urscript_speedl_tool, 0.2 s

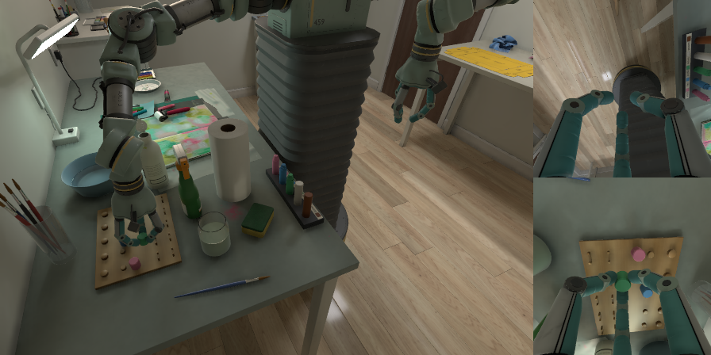R -300 574 460, -5 99 -9, -99 -4 16, 18, tips 0 -17 146, 16 9 146, -14 9 146. L 362 377 705, 0 100 1, -80 1 -60, 28, tips 0 22 147, 19 -11 147, -19 -11 146. Base. Camera 648, 0 64 77, 100 0 0

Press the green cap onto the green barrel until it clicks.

speedl(in_tool([-0.018, -0.219, -0.165, -0.04, -0.07, 0.86]), a=5) # right
rq_move(250) # right
set_thumb([0.000, 0.000, 0.000]) # right
set_index([0.000, 0.000, 0.000]) # right
set_middle([0.000, 0.000, 0.000]) # right
speedl(in_tool([0.000, 0.000, 0.000, 0.00, 0.00, 0.00]), a=5) # left
rq_move(205) # left
set_thumb([0.000, 0.000, 0.000]) # left
set_index([0.000, 0.000, 0.000]) # left
set_middle([0.000, 0.000, 0.000]) # left
set_base([0.000, 0.000, 0.00])
